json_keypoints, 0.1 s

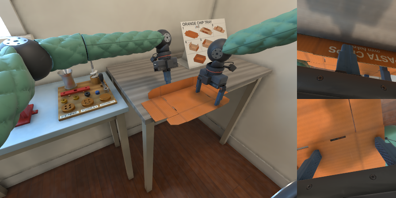R 526 -479 15, -2 -1 -100, -100 -9 2, 108. L 651 -338 42, -42 -4 -91, 10 -100 0, 0. Base. Camera 140 -37 383, 75 -28 -60, -36 -93 0
{"right": {"points": [528.9, -477.6, 134.9, 590.1, -472.7, 13.4, 462.4, -484.4, 16.4]}, "left": {"points": [700.8, -333.5, 151.0, 651.6, -348.3, 42.1, 649.7, -328.4, 42.1]}, "base": [0.0, 0.0, 0.000]}

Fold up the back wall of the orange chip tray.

{"right": {"points": [532.0, -477.4, 127.2, 590.4, -472.4, 4.0, 461.1, -484.3, 10.8]}, "left": {"points": [679.3, -336.5, 146.1, 629.5, -351.3, 37.4, 627.6, -331.4, 37.4]}, "base": [0.1, 0.0, 0.000]}
